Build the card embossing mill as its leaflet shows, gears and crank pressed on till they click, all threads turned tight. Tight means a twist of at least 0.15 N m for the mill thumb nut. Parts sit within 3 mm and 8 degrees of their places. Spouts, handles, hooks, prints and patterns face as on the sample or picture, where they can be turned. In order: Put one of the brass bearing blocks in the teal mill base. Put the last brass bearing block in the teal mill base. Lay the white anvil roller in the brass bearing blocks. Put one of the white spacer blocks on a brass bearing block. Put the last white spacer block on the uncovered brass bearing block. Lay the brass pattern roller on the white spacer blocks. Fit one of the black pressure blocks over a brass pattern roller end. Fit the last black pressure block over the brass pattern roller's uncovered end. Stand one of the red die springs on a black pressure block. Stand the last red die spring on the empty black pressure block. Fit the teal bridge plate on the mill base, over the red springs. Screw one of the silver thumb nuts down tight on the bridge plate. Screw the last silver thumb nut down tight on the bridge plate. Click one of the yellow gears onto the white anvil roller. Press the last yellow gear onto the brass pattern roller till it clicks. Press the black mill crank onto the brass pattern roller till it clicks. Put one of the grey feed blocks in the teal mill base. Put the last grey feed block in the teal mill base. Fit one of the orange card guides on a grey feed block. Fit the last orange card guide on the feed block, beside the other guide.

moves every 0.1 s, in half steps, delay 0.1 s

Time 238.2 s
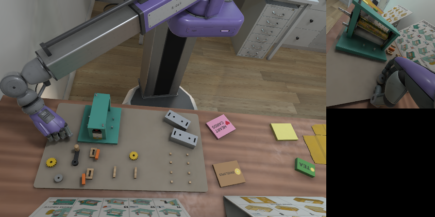C554 R445692344500600500585500447017t517522605i517573605m506536587r492531578l482532570e438636371

Rt500505499i500495500
hold
Rt500504500
Ri500495500
hold
Rt500502500i500495500
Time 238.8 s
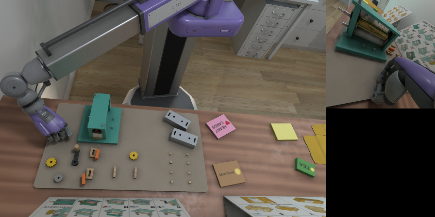C554 R445692344500600500585500447010t517527604i517569605m506536587r492531578l482532570e438636371

Rt500502500i501495499
Rt500503500i501495499
Rt500499500i500499500
Rt500501499i500498499m500500499r500500498l501500499
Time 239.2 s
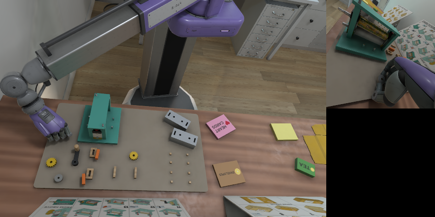C554 R445692344500600500585500447006t517529604i518564605m506536587r492531578l482532570e438636371

Rt501504497i501495497m500498496r500499496l501499497
Rt501507497i501493496l502499496
Rm500498496r500499496l502499496
Rt500507498i501492497m500498496r500499496l502500496
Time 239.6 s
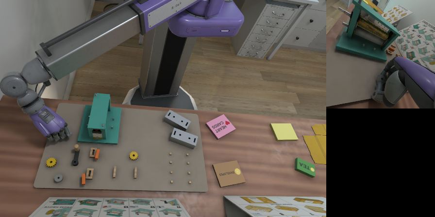C554 R445692344500600500585500447004t518530603i518563604m506535584r492530576l482531568e438636371

Rm500498496r500499496l501499496
Rm500499496r500499496l501499496
R503494501m500499496r500499496l501499496
R503474501m500499496r500499496
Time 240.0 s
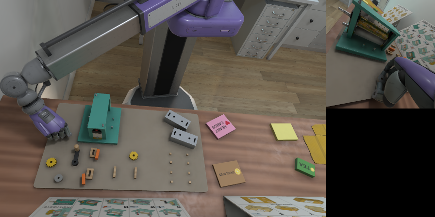C554 R445692344500600500585500447002t518531604i518563605m506533580r492529572l483530563e438636371

R500448500m500499496r500499496l500500498
R500416500i502491495m500499496r500499496l500501498
R503394501
R507378501m500500497r500500497l500501498
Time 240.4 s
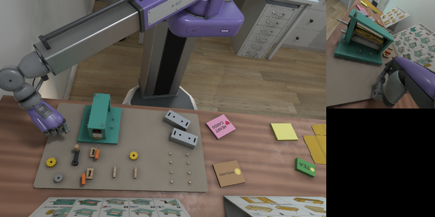C554 R445679344500600500585500447001t518531604i518563605m507532574r492528567l483530559e439622371

R517382499500496500500
R555414494500488500500
R594450488497478499500i501492496m500501498r499501498
R622480486497474499500
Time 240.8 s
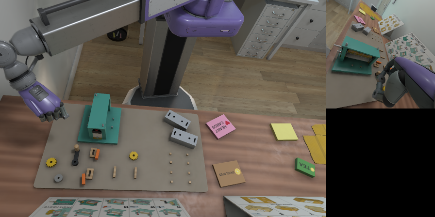C554 R452659343499600500588500452001t518531604i518563605m507532572r492528565l483531557e448606369

R626494486496472500500
R620500487496474502500
R609504488497476499500
R574516491499484498500
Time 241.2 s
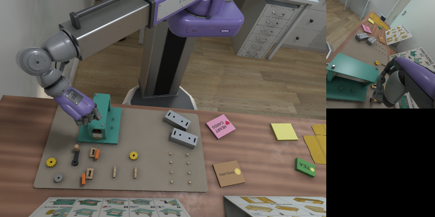C554 R477658340498600497595501469002t518531604i518563605m507533570r492529565l483531557e469606365

R536528496499492498500
R511522499
hold
R500500500
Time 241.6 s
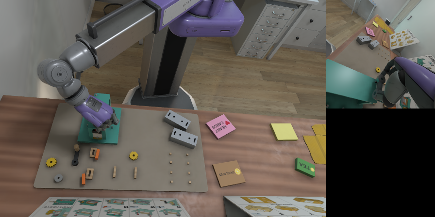C554 R484662339499600496597500475002t518531604i518563605m507533570r492529565l483531557e473609364

hold
hold
R500502500502500499500
R500506500504500500500
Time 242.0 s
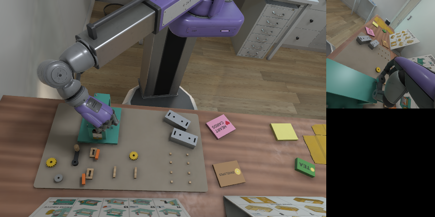C554 R484663339500600497597499475002t518531604i518563605m507533570r492529565l483531557e472610363

R500508500504500500500
R500508500
R501508502
R503508501
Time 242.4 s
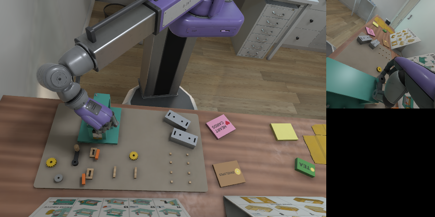C554 R484665339500600499597500475002t518531604i518563605m507533570r492529565l483531557e472612362

R501508502
R500508500
R500498500
hold
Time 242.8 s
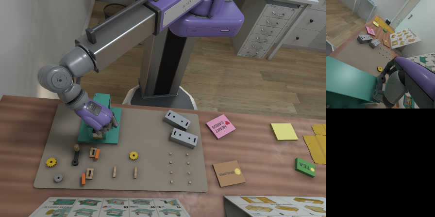C554 R484665339500600499597500475001t518531603i518563605m507533570r492529565l483531557e472612362

hold
hold
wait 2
R501496502502530499500
R499496503504564498500
